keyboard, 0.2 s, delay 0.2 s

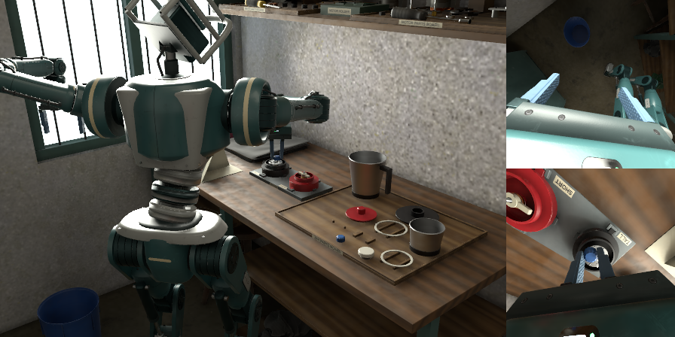R 72 686 1816, 0 100 -1, -100 0 6, 24. L -644 494 1608, -1 100 -1, 100 1 -7, 110. Base. Camera 779, -1 38 93, 100 3 0

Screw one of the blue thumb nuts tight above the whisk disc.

R> a1 w1 x24
